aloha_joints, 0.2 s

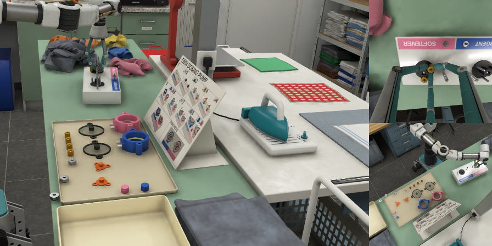R joints 83 0 -85 50 -100 89 4, 615 120 88, 0 0 -100, -70 -71 0, 15, tips 0 -13 199, 14 8 199, -11 7 200. Torso joints 414. Base. Camera 61 -1924 752, 41 82 -40, 91 -42 7
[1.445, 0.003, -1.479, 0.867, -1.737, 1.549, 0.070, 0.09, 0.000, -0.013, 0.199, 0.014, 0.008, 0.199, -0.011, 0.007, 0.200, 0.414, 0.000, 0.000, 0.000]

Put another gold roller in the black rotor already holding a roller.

[1.442, 0.003, -1.481, 0.868, -1.739, 1.545, 0.070, 0.01, 0.000, -0.010, 0.198, 0.008, 0.004, 0.197, -0.005, 0.005, 0.198, 0.414, 0.000, 0.000, 0.000]
